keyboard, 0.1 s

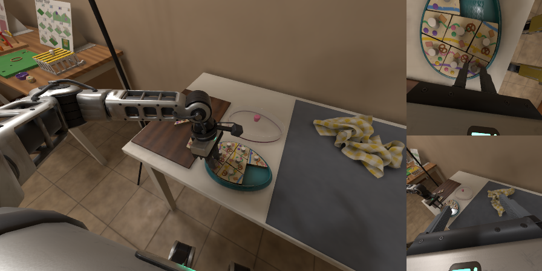R 471 91 78, -25 44 86, 96 0 27, 110. L 35 438 269, 22 97 -11, -44 0 -90, 27. Base. Head 17 49. Camera 476, 0 76 65, 100 0 0

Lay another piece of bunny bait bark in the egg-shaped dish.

L> a3 r13 w4
